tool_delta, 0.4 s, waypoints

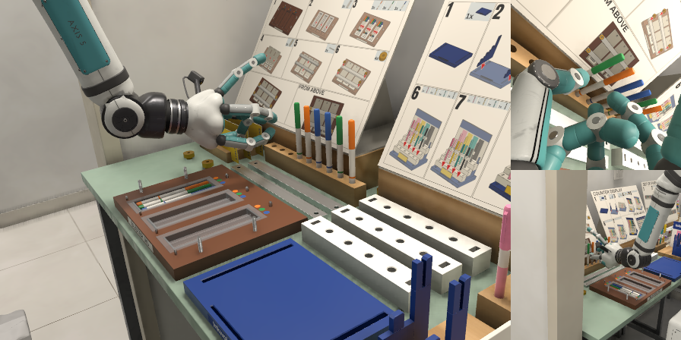R -7 274 864, 92 25 32, 33 -1 -94, 27, tips 0 -25 146, 110 -36 130, 12 16 147, -12 16 147, 20 7 93. Base. Camera 392, -3 39 92, 100 9 0

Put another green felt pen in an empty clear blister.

R515501556497524501499t500499500i501500499m500500500r500500500l500500500 B500500500
